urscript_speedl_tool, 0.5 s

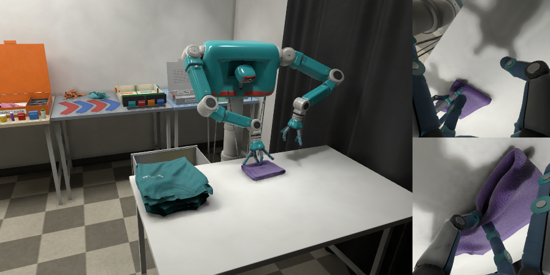R 321 784 1522, 16 92 -36, 36 -40 -84, 5, tips 0 -8 125, 93 0 111, 0 10 126, -96 0 109. L 517 686 1642, -17 98 -7, 92 18 36, 69, tips 0 42 123, 96 0 108, 0 -41 123, -92 0 112. Base. Camera 1615, 1 39 92, 100 -3 0

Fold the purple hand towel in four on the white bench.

speedl(in_tool([-0.001, 0.018, -0.024, -0.05, -0.01, 0.00]), a=5) # right
rq_move(255) # right
set_thumb([0.000, 0.049, -0.039]) # right
set_index([-0.019, 0.000, 0.016]) # right
set_middle([0.000, -0.064, -0.067]) # right
set_ring([0.014, 0.000, 0.010]) # right
speedl(in_tool([0.000, 0.000, 0.000, 0.00, 0.00, 0.00]), a=5) # left
rq_move(114) # left
set_thumb([0.000, 0.000, 0.000]) # left
set_index([0.000, 0.000, 0.000]) # left
set_middle([0.000, 0.000, 0.000]) # left
set_ring([0.000, 0.000, 0.000]) # left
set_base([0.000, 0.000, 0.000])
